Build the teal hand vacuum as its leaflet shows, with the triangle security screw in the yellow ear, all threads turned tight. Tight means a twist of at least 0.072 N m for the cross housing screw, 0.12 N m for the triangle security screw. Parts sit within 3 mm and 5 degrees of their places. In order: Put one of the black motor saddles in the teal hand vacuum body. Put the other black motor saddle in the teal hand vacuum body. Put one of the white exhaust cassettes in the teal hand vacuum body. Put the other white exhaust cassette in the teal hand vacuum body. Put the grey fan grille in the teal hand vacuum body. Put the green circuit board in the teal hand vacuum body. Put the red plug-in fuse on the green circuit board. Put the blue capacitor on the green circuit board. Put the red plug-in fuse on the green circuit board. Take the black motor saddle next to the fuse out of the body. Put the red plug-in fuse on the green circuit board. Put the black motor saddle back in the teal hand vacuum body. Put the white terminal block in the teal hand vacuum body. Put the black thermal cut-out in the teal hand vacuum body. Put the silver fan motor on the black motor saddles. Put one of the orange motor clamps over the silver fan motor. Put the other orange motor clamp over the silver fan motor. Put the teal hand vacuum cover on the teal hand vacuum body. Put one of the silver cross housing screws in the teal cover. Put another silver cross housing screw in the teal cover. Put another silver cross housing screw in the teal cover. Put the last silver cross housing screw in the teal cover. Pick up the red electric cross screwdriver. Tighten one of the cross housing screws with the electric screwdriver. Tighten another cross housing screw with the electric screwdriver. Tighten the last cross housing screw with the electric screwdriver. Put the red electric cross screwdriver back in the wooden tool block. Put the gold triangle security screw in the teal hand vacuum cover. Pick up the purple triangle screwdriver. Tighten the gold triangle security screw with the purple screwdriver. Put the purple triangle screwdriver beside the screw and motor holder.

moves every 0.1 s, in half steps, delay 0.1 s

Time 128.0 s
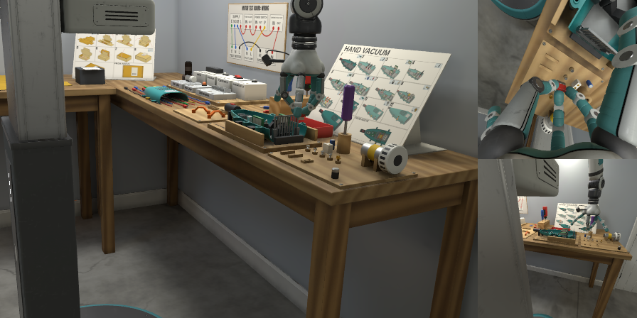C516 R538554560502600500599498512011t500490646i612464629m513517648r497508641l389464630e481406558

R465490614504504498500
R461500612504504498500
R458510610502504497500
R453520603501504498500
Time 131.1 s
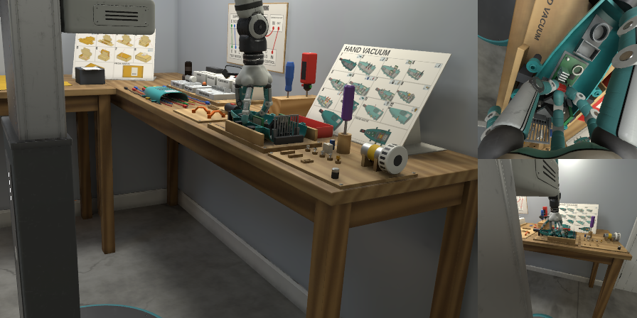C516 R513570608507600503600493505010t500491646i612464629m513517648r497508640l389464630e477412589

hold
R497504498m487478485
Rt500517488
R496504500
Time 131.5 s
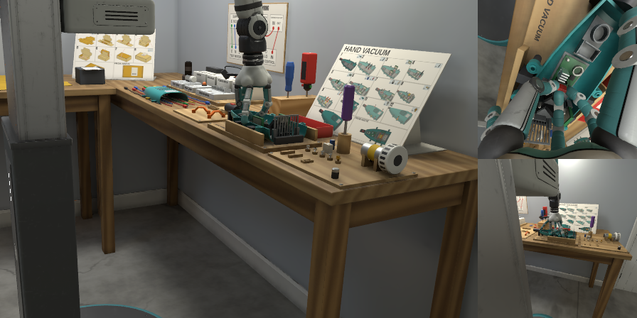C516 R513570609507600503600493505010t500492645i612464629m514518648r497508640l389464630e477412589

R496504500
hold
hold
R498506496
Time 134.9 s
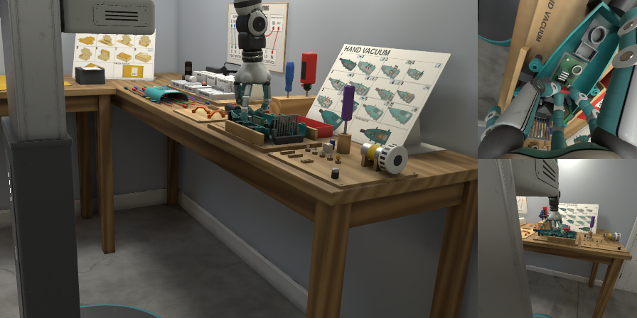C516 R513568609507600503600493505010t500496642i612464629m516521649r497509641l389464630e475409588

R510454464499500497500
R519460439499502497500
R530464417502502497500
R535470402503502495500
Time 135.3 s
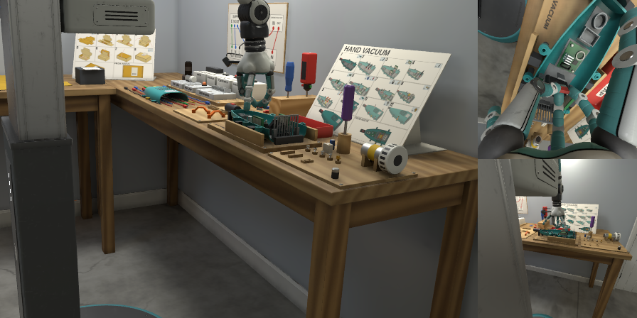C516 R516559599509600503599491505010t500496642i612464629m516521649r497509641l389464630e473402578

R538476392501502494500
R540482386501504494500
R541488384502504492500
R540496386502502492500
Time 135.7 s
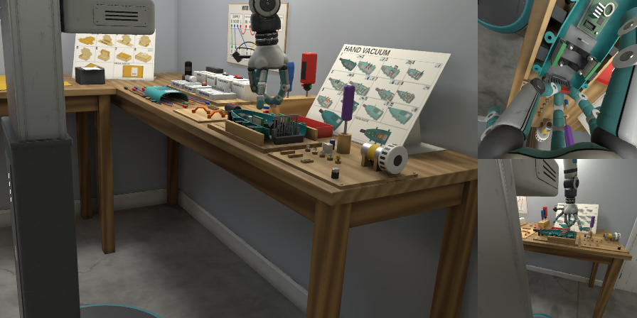C516 R525554576513599505599487502010t500496642i612464629m516521649r497509641l389464630e474400563

R540506386502502492500
R540514386502504492500
R537526394501504494500
R533538405501502494500
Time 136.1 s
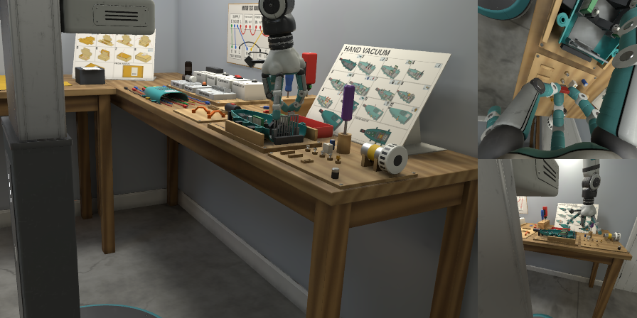C516 R534556552519598508598481499010t500496642i612464629m516521649r497509641l389464630e479404549

R525548421
R519554439500502496500
R512556461500502496500
R506552478
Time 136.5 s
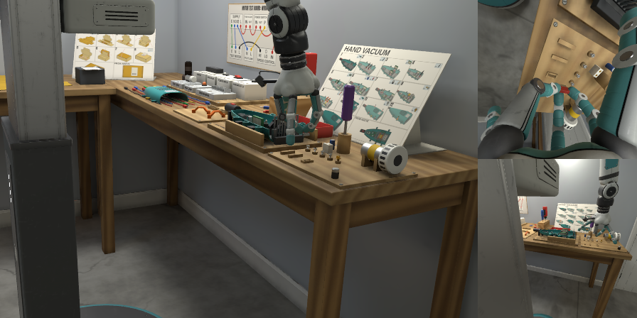C516 R540567536522597509598479497010t500496642i612464629m516521649r497509641l389464630e486415539

R502540489499500497500
R499530497
R498514499499500497500
hold
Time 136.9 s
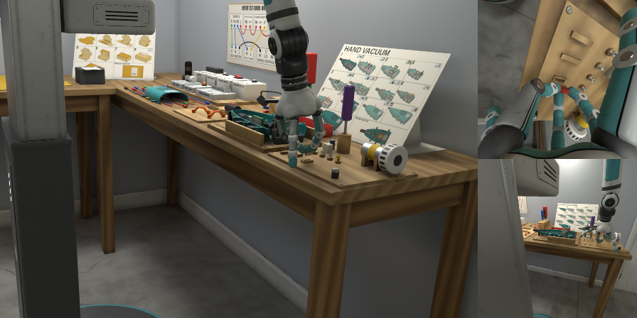C516 R541576534523597509597477497010t500496642i612464629m516521649r497509641l389464630e490420537

R497498501
R497498501
hold
hold
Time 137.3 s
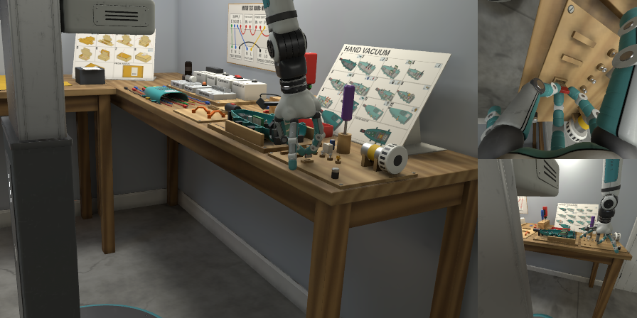C516 R541576534523597509597477497010t500496642i612464629m516521649r497509641l389464630e490420537

hold
R496498502
hold
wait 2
R499504502
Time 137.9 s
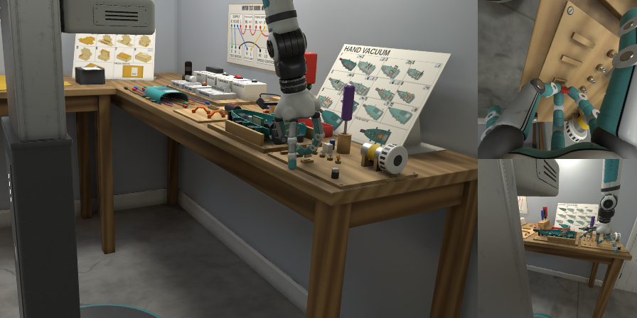C516 R541576534523597509597477497010t500496642i612464629m516521649r497509641l389464630e490420537

R499508502
R497508501
R497504501
R497504501
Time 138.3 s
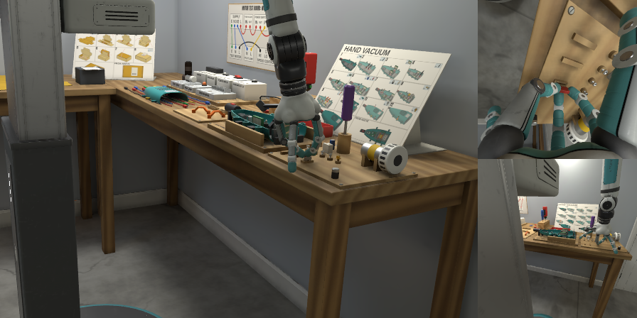C516 R541578534523597509597477497010t500496642i612464629m516521649r497509641l389464630e490422537

R497504501
R498504499
R500502500
R500500500
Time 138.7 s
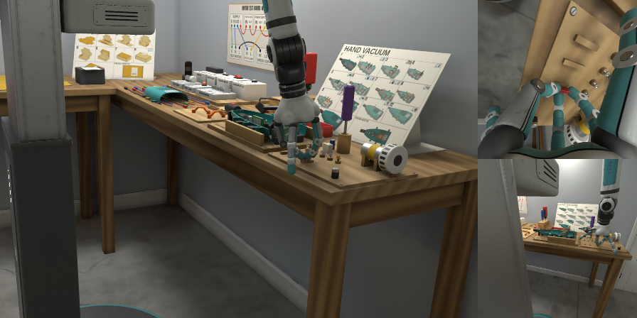C516 R541579534523597509597477497010t500496642i612464629m516521649r497509641l389464630e491423537

hold
hold
R498498499
R499498497
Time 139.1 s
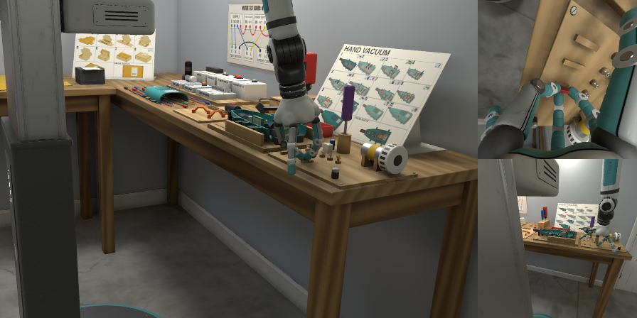C516 R541579534523597509597477497010t500496642i612464629m516521649r497509641l389464630e491423537

hold
R499500497
hold
hold
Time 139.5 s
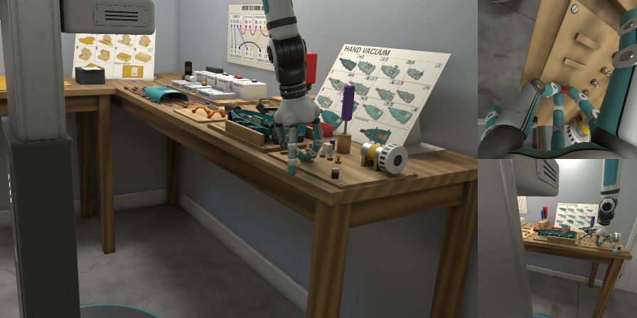C516 R541579534523597509597477497010t500496642i612464629m516521649r496509641l389464630e491423537

Rt500497499i500499500m500500499r495507500
Rt500490501m505507499
Rt500487501r495506500
Rt500486501m505507498r495507499
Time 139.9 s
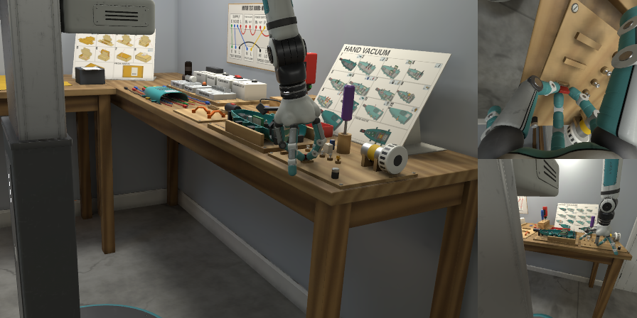C516 R541579533523597509597477497022t500490642i612463629m519525648r492514641l389464630e491423537

Rt500491502m503504500r495506500
Rt500498502m501501500r497503503
Rt500502503r500498503
Rt500502503m499499500r502495502
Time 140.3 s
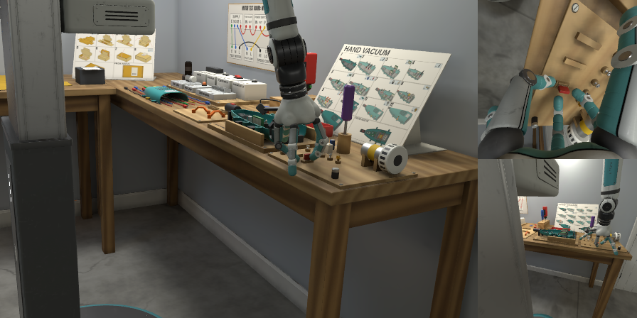C516 R541579533523597509597477497034t500482645i612463629m521529647r488519643l389464630e491423537

Rr501497502
Rt500500503r499500503
Rt500498503
Rt500496503
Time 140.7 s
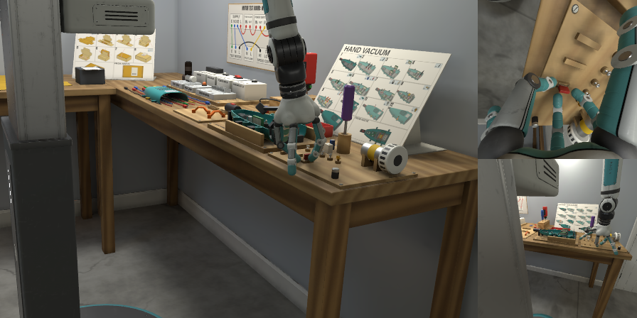C516 R541579533523597509597477497031t500485647i612463629m520528647r488517646l389464630e491423537

R500500500t500494502
R500498500t500492500
R500496500t500491499
R499494502500498504500t500492498
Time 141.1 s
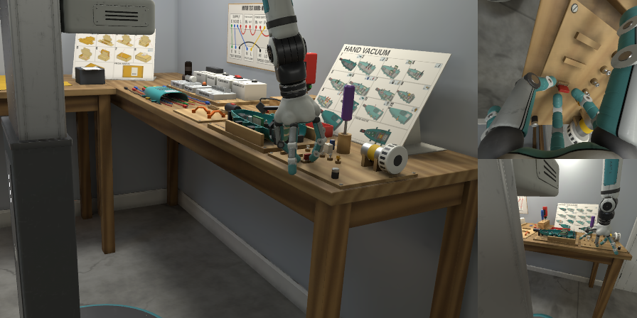C516 R541578533523597509597477497035t500480647i612463629m520528647r488517646l389464630e491422537

R499494502498494508500t500497498
R502496501496492507500t500503500
R500498500495492509500t500505501
R502496501494490510500t500505501m500500499
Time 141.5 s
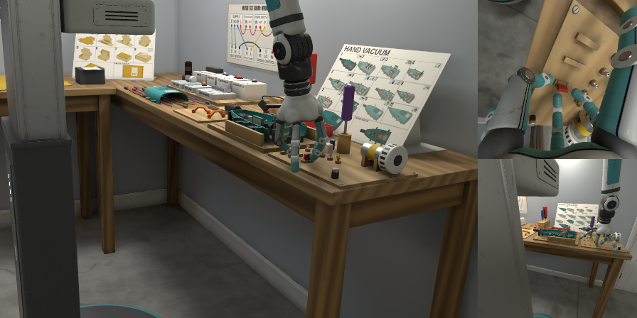C516 R541578534517598507598483503035t500479646i612463629m520528647r488517646l389464630e491422538

R505494503493486515500
R507494504492484516500
R507494504490484517500
R507496504492488514500
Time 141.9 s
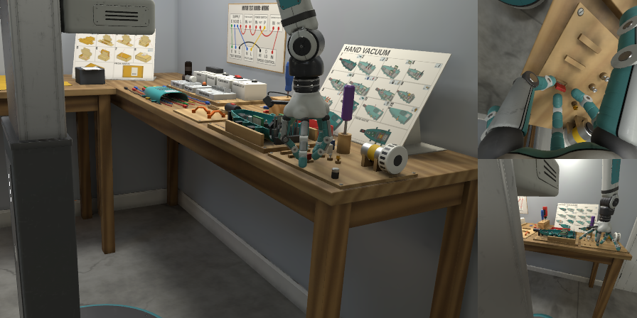C516 R543577534505600502599495515033t500482646i612463629m520528646r488517646l389463630e493424541

R506496501494492510500
R502498501497494505500
hold
R498498499500500500500
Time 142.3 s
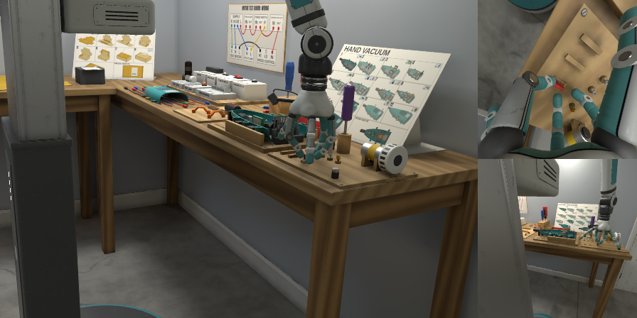C516 R543577535500600500598500519033t500482646i612463629m520528646r488517646l389464630e494425543

hold
Rm499499500r501498500
Rm493491501r507490499
hold
Rm492490500r505493500
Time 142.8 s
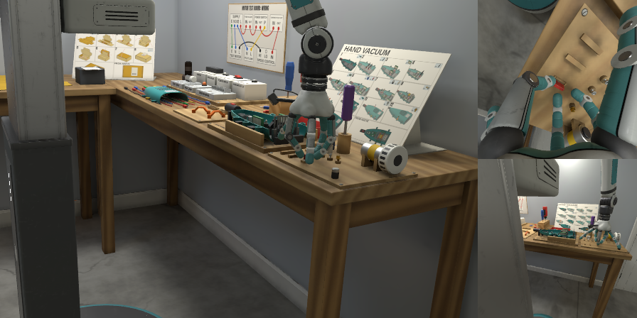C516 R544577535500600500598500519027t500482646i612463629m518525647r491513646l389464630e494425543

Rm494492499
hold
hold
hold
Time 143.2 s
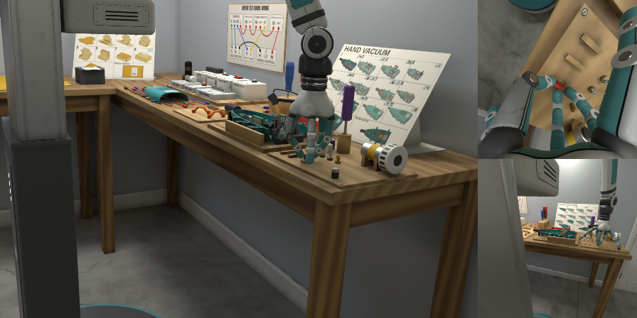C516 R544577535500600500598500519016t500482646i612463629m511516647r494508646l389464630e494425543

hold
hold
Rt500502500m499498500
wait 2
Rt500503500m498496499
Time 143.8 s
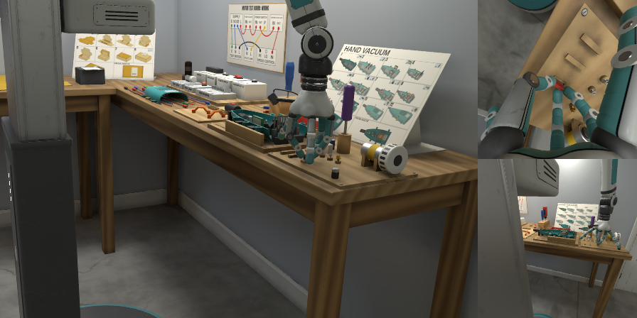C516 R544577535500600500598500519015t500482647i612463629m510515647r494508646l389464630e494425543

Rt500504500m497495498
Rt500505500m497494498
Rt500506499m496493497
Rt500506498m496492497
Rt500506496m496491495
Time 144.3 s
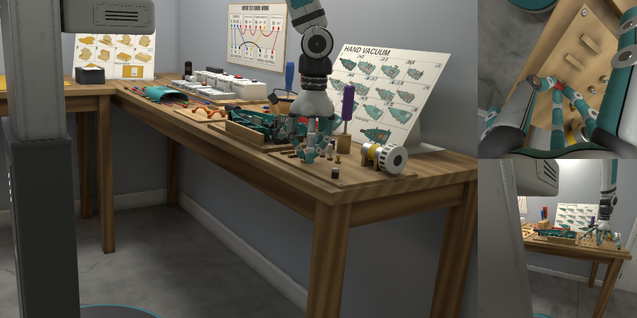C516 R544577535500600500598500519013t500484647i612463629m509514647r494508646l389464630e494425543

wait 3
R499496502
R499492502
R497490501
R498490499
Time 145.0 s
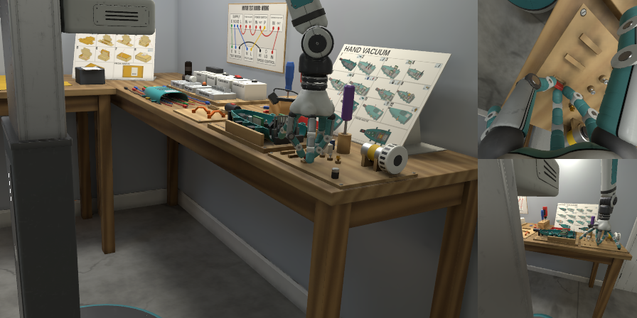C516 R544576535500600500598500519013t500484647i612463629m509514647r494508646l389464630e493424543

R498492499
R497492501
hold
hold
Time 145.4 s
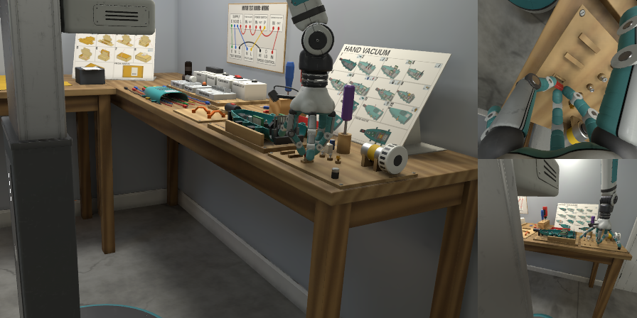C516 R544575535500600500598500519013t500484647i612463629m509514647r494508646l389464630e493424543

hold
R497478501
R496458507
R487448529
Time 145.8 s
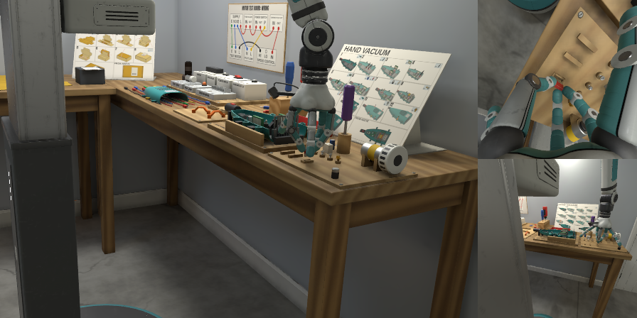C516 R543570535500600500598500519013t500484647i612463629m509514647r494508646l389464630e491420544

R476448554
R469448577
R462450592
R459454601
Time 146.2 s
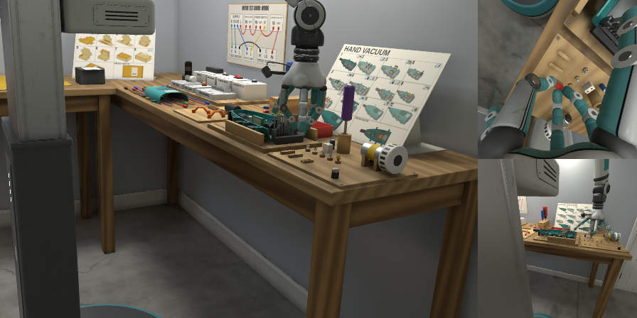C516 R537559551500600499598500519013t500484647i612463629m509514647r494508646l389463630e484410553

R457460608500498500500
R456466609
R455472611499500502500
R455480611
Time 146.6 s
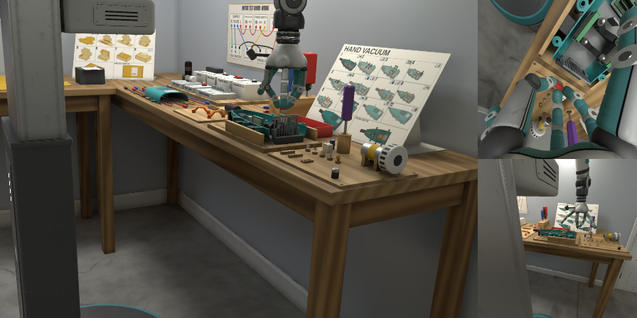C516 R528552575500600498598500519013t500484647i612463629m509514647r494508646l389463630e476402566

R455490611
R457502608
R460516600
R465532584502498501500
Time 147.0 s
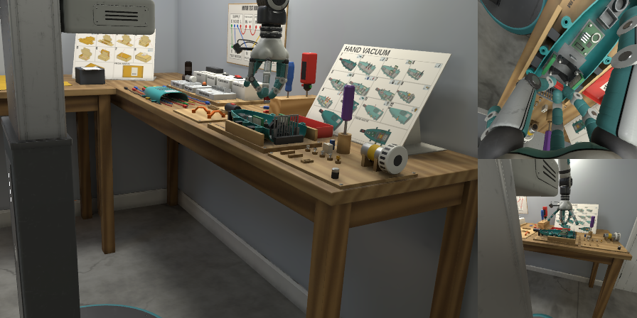C516 R519552599500600498598500519013t500484647i612463629m509514647r494508646l389463630e472402579

R473544566
R483550543500500500500
R490550524
R494542510
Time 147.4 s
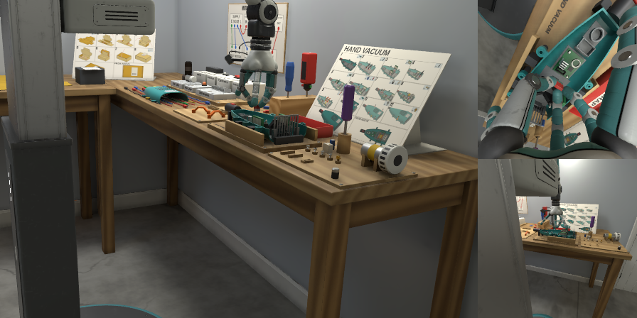C516 R515563610500600497598501520013t500484647i612463629m509514647r494508646l389463630e475409588

R496532502
R497516498
R499504497
hold
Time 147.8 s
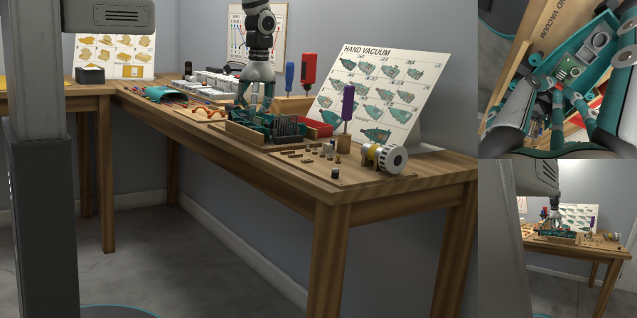C516 R514568610500600497598501520013t500484647i612463629m509514647r494508646l389463630e477412590

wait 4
R500498496
hold
hold
hold
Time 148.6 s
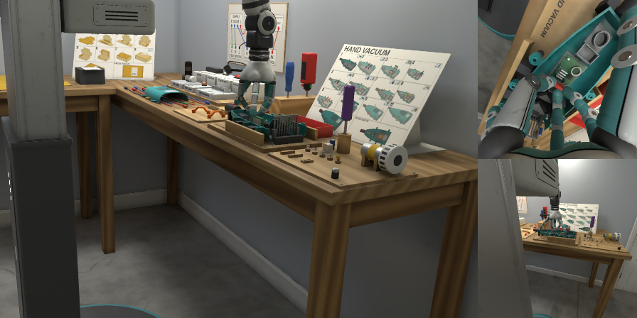C516 R515568610500600497598501520013t500484647i612463629m509514647r494508646l389463630e477412590

R499500497500498500500
R501504498
R501506498502498501500
R499504497
R499502497
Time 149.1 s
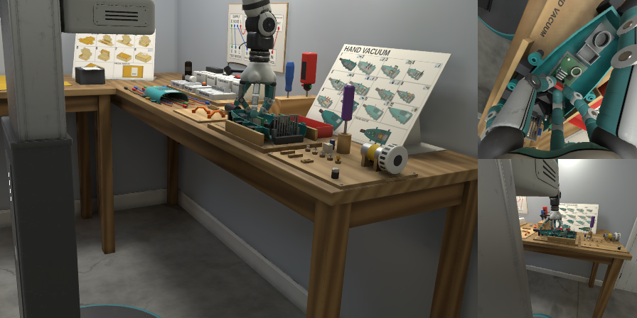C516 R515569610499600498598501521013t500484647i612463629m509514647r494508646l389463630e478413590

R499502497
R499502497
hold
R500500496
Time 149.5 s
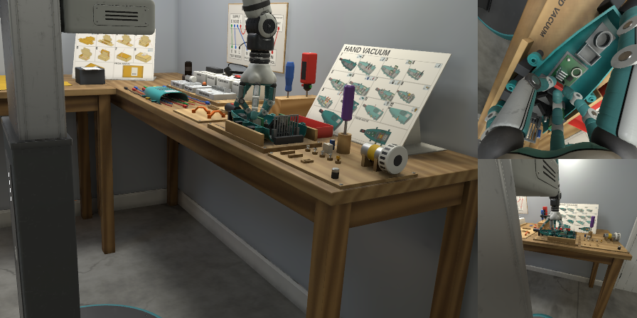C516 R515569610499600498598501521013t500484647i612463629m509514647r494508646l389463630e478414590

hold
R500500496
R500500496
hold
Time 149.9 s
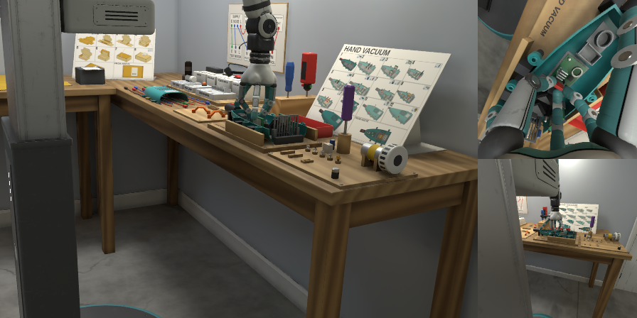C516 R515569610499600498598501521013t500484647i612463629m509513647r494508646l389463630e479414590

hold
Rt500497500m502502500
Rt500495500m503504500
Rt500494499m503505500
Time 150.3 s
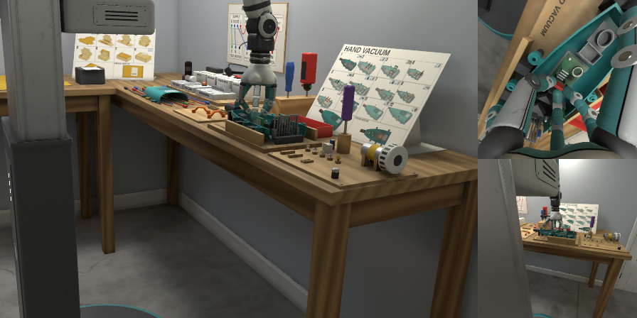C516 R515569609499600498598501521014t500482647i612463629m510514647r494508646l389463630e479414590

R499500497
Rt500501500m501501500
Rt500503500m500499500
Rt500504500
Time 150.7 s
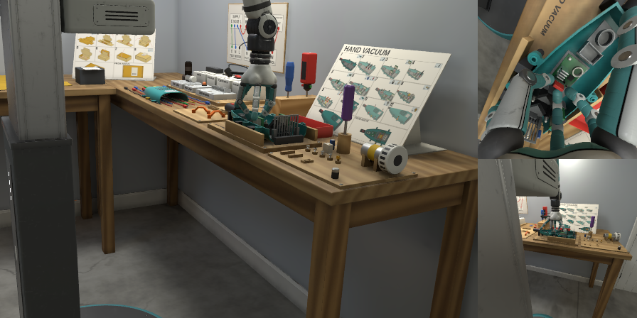C516 R515570609499600498598501521020t500479647i612463629m512518647r494508646l389463630e479414590

hold
hold
hold
hold
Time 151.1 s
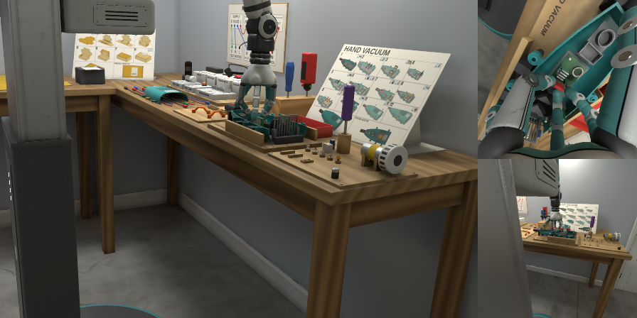C516 R515570609499600498598501521017t500482646i612463629m512517647r494508646l389463630e479414590

R499496497
hold
R498496496
R498494496
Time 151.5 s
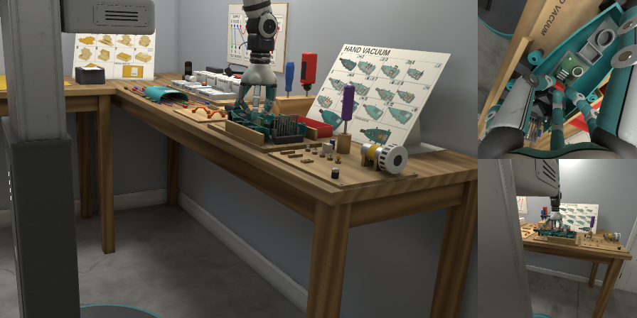C516 R515569609499600498598501521017t500482646i612463629m512517647r494508646l389463630e478414590

R499494497
R500494500
hold
R499498497
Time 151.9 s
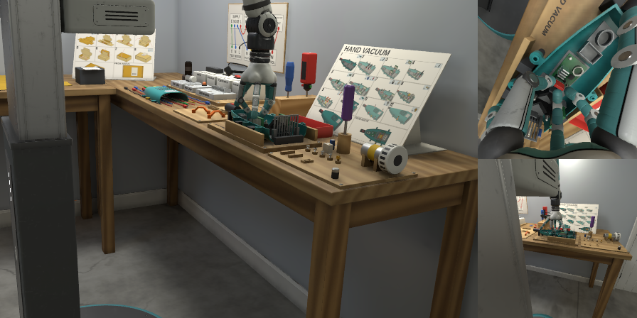C516 R515569609499600498598501521017t500482646i612463629m512517647r494508646l389463630e478413590

hold
hold
hold
Rm499498500r501498500
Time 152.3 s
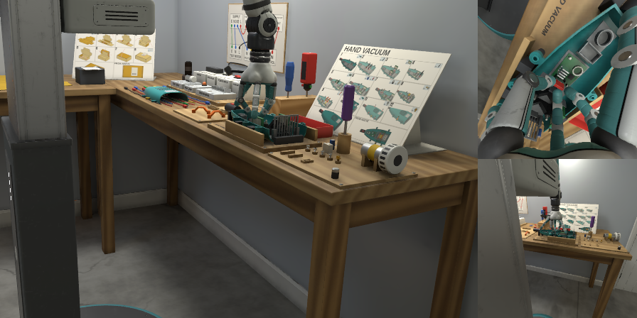C516 R515569609499600498598501521017t500482646i612463629m512517647r494508646l389463630e478413589

hold
hold
hold
hold
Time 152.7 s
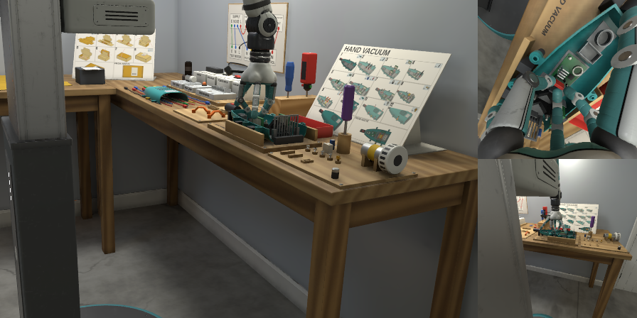C516 R515569609499600498598501521015t500482646i612463629m511515647r495507646l389463630e478413589

hold
hold
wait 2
R498496499
hold
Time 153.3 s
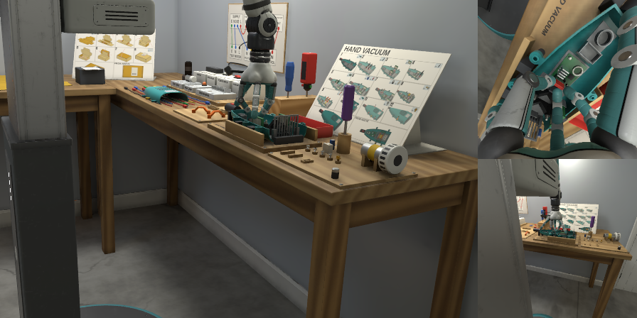C516 R515568609499600498598501521014t500482646i612463629m511515647r495507646l389463630e478413590

hold
R499498497
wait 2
Rt500506500m496495500
hold
Rt500507500m495494499
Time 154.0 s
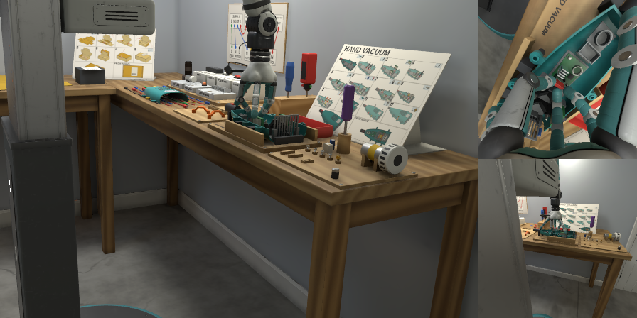C516 R515568609499600498598501521012t500484647i612463629m510514648r495507646l389463630e478413589

Rt500510498m493490496
Rt500513496m492486494
R501500498t500515494m491483492
Rt500512493m495488493
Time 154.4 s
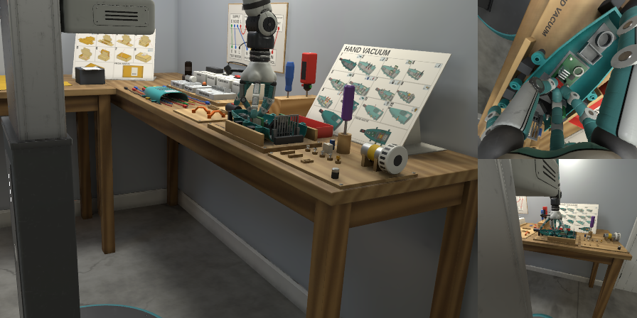C516 R515568609499600498598501521005t500488649i612463629m506509647r494506646l389463630e478413589

Rt500512491m497489493r502501500
Rt500512489m499491494
Rt500512487m501493495r502501500
Rt500512487m502494495
